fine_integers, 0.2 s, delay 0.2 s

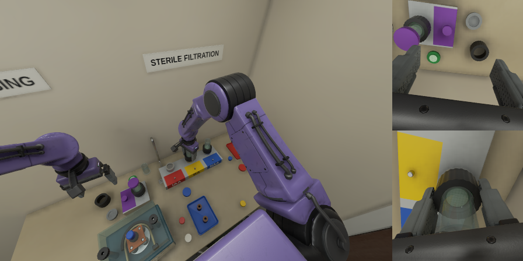R 527 -230 80, 1 1 -100, 93 37 1, 55. L 471 161 232, 0 0 -100, 7 100 0, 94. Base. Camera 122 -41 697, 63 -36 -69, -50 -87 0
52654,-22953,7993,17669,25966,131,5514,47082,16060,23244,-1158,-31383,-25,9400,0,0,0

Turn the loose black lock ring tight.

52598,-22883,7994,21145,23204,117,4912,47077,16063,23260,-1158,-31386,-19,9400,2,1,3
